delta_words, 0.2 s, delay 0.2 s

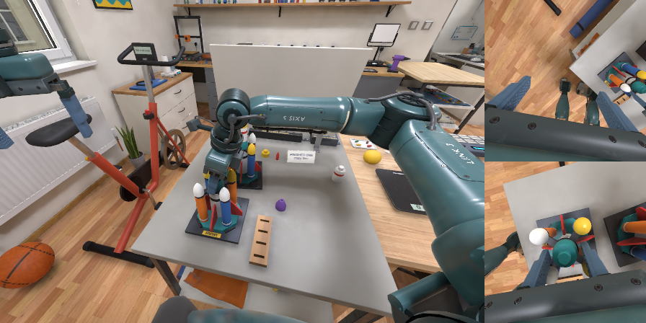R -68 337 347, -25 97 6, 22 0 97, 51. L -346 162 284, 0 100 0, 95 0 30, 110. Base. Camera 486, 0 62 79, 100 0 0

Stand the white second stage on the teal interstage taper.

R up 15 open 2 L right 0 B500500500
